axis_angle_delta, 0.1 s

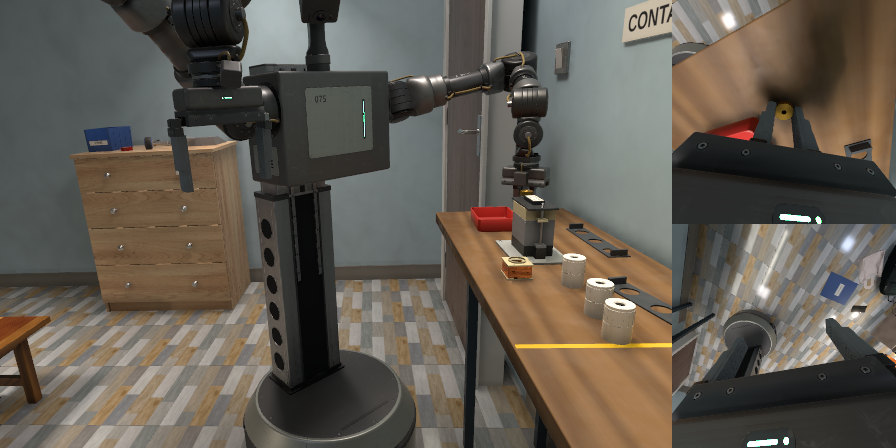R 448 -472 1064, 0 0 -100, 0 -100 0, 110. L 424 389 841, 0 0 -100, 98 19 0, 23. Base. Camera 1037 -747 1160, -76 60 -27, 63 78 -5

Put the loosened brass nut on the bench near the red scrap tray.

right position: 0.0 0.0 0.0
left position: 0.0 0.0 -0.1; rotation: 0.13 -0.01 0.99 0.5; gripper: 3.8
base: 0.0 0.0 0.0
